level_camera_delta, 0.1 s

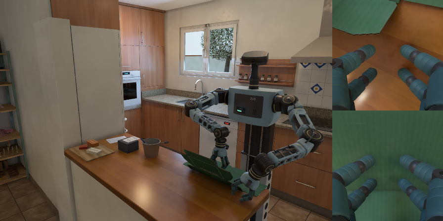R 312 647 1227, -3 100 -5, 71 -1 -71, 30, tips 19 -23 131, 19 23 131, -19 23 132, -19 -23 132. L 355 660 978, -38 89 25, 74 45 -50, 31, tips 19 23 131, 19 -24 131, -19 -23 131, -19 23 131. Base. Camera 1627, 0 23 97, 100 1 0

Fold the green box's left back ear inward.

R502515498505502496499t500500500i500500500m500500500r500501499 L500500500500500500499t500500500i500499500m500500500r500500500 B500500500
